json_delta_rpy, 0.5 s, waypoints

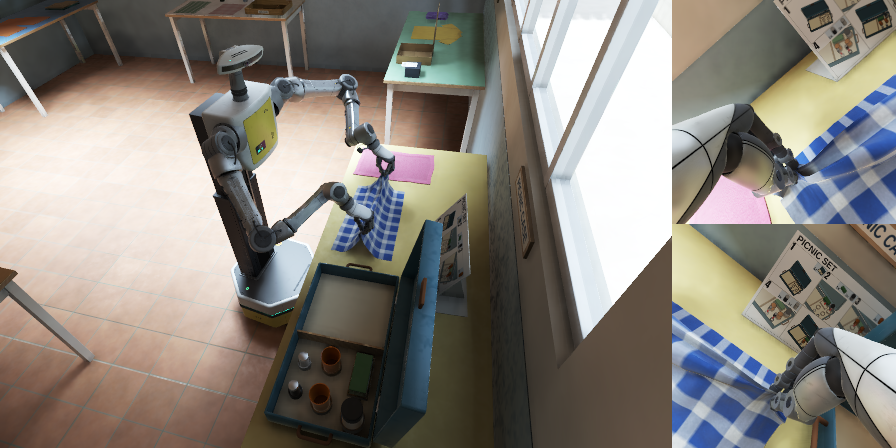R 634 -117 142, 3 0 -100, 99 15 3, 0, tips 16 38 135, 25 52 135, 5 55 136, -11 51 131. L 603 268 143, 2 -1 -100, -100 -2 -2, 0, tips 17 -40 135, 25 -53 135, 5 -56 136, -11 -51 131. Base. Camera 1010 -1189 1326, -30 63 -71, 92 38 -5

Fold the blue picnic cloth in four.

{"right": {"position": {"x": 4.2, "y": -18.7, "z": 60.1}, "rotation": {"roll": -0.3, "pitch": -2.6, "yaw": -12.8}, "thumb": {"thumb_x": 6.0, "thumb_y": 44.0, "thumb_z": -23.0}, "index": {"index_x": -7.1, "index_y": -23.5, "index_z": -12.7}, "middle": {"middle_x": -0.5, "middle_y": -14.2, "middle_z": -8.2}, "ring": {"ring_x": 0.0, "ring_y": -0.1, "ring_z": -0.2}}, "left": {"position": {"x": 100.6, "y": -46.7, "z": 59.6}, "rotation": {"roll": -0.4, "pitch": -3.1, "yaw": -10.8}, "thumb": {"thumb_x": 5.8, "thumb_y": -45.2, "thumb_z": -24.9}, "index": {"index_x": -7.0, "index_y": 24.0, "index_z": -12.7}, "middle": {"middle_x": 0.3, "middle_y": 13.4, "middle_z": -7.7}, "ring": {"ring_x": 0.0, "ring_y": 0.1, "ring_z": -0.2}}, "base": {"forward": -0.2, "left": -0.1, "turn_left": 0.0}}
